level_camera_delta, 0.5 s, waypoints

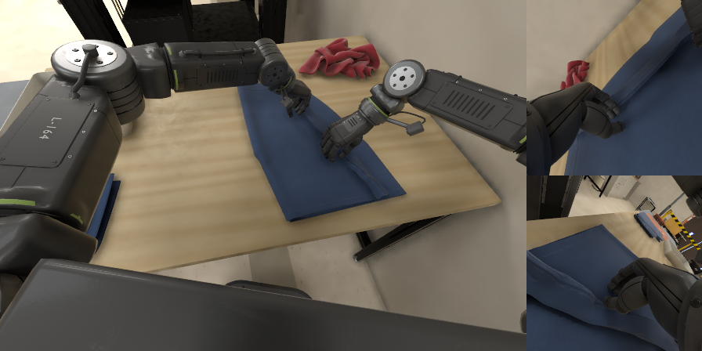R 184 439 328, 0 100 0, -95 0 -32, 13, tips 13 27 105, 18 52 105, 3 52 105, -10 53 102, -24 55 92. L 91 441 486, -5 100 7, -87 -1 -49, 13, tips 12 -27 104, 17 -52 105, 3 -53 106, -10 -53 102, -23 -55 92. Base. Head 8 58. Camera 461, 0 85 53, 100 0 0

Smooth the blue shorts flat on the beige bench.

R547500518500496500500t500500500i500500500m500500500r500500500l500500500 L547500518499501499501t500500500i500500500m500501499r500500500l500500500 B500500500 E501500
